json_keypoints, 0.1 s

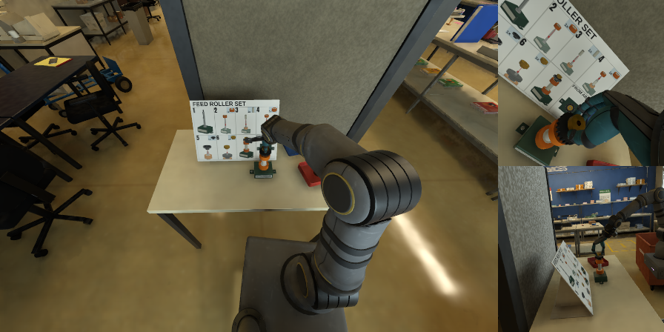R 511 144 998, -2 1 -100, 100 -1 -2, 21, tips 12 23 104, 21 57 105, 5 58 105. Base. Camera 14 166 1511, 61 6 -79, 10 -100 0
{"arm": {"points": [513.6, 142.5, 1117.8, 490.6, 143.9, 998.3, 531.9, 143.6, 997.5], "thumb": [12.3, 23.2, 104.1], "index": [20.8, 56.7, 105.2], "middle": [5.3, 57.7, 104.7]}, "base": [0.0, 0.0, 0.000]}

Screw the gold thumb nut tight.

{"arm": {"points": [512.9, 144.3, 1118.6, 501.0, 151.5, 998.6, 523.4, 137.1, 998.5], "thumb": [15.6, 42.1, 98.4], "index": [18.8, 46.7, 102.2], "middle": [5.0, 48.3, 101.5]}}
